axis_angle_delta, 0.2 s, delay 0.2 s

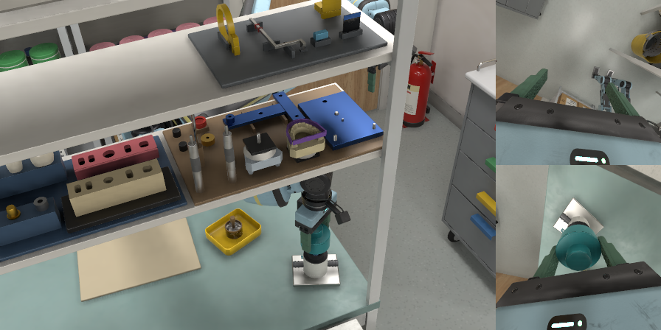R 650 -186 137, -1 1 -100, 14 -99 -1, 71. L 377 467 164, 0 0 -100, 0 -100 0, 110. Base. Camera 1254 -899 1161, -58 50 -64, 69 72 -7

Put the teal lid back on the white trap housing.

right position: 0.1 0.0 -0.4; rotation: -0.59 -0.33 0.74 0.4; gripper: 6.1
left position: 0.0 0.0 0.0; rotation: -0.83 -0.56 -0.08 0.1
base: 0.0 0.0 0.0
